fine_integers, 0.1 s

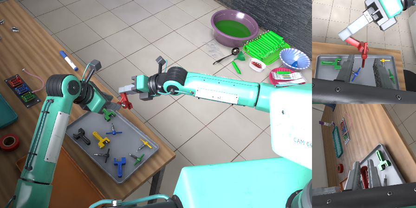R 678 182 143, 35 74 -57, 24 -66 -71, 14. L 600 227 179, 27 -65 -71, -88 -46 9, 38. Camera -38 265 964, 61 -18 -77, -16 -98 10
67841,18194,14270,-22298,-952,-5457,1392,60014,22664,17893,21975,-12752,8381,3800

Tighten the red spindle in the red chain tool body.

67808,18205,14295,-22294,-941,-5438,34,59984,22657,17882,21975,-12771,8346,3800
